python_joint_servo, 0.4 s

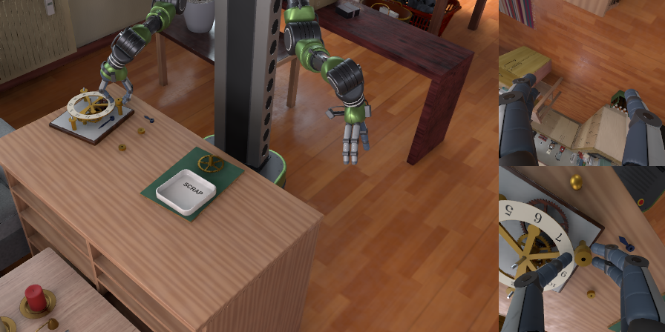R joints -11 -2 98 -36 -80 -113, 480 -209 886, -1 1 -100, -57 82 1, 28, tips 0 -23 145, 12 22 146, -12 22 146. L joints 41 35 73 -29 -110 -44, 532 686 1057, 33 34 -88, -94 6 -33, 126, tips 0 75 145, 12 -74 147, -12 -74 147. Torso joints 746. Base. Camera 1766 920 2073, -68 -31 -67, -46 89 4
right.servo_j([-0.186, -0.043, 1.719, -0.631, -1.394, -1.968])
right.gripper.move(0.028)
right.move_thumb(0.000, -0.023, 0.145)
right.move_index(0.012, 0.022, 0.146)
right.move_middle(-0.012, 0.022, 0.146)
left.servo_j([0.715, 0.616, 1.281, -0.509, -1.921, -0.763])
left.gripper.move(0.126)
left.move_thumb(0.000, 0.075, 0.145)
left.move_index(0.012, -0.074, 0.147)
left.move_middle(-0.012, -0.074, 0.147)
torso.move(0.746)
base.move(0.000, 0.000, 0.000)

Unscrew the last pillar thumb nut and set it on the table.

right.servo_j([-0.187, 0.104, 1.555, -0.667, -1.902, -1.295])
right.gripper.move(0.018)
right.move_thumb(0.000, -0.018, 0.145)
right.move_index(0.012, 0.017, 0.146)
right.move_middle(-0.012, 0.016, 0.147)
left.servo_j([0.715, 0.615, 1.284, -0.509, -1.923, -0.764])
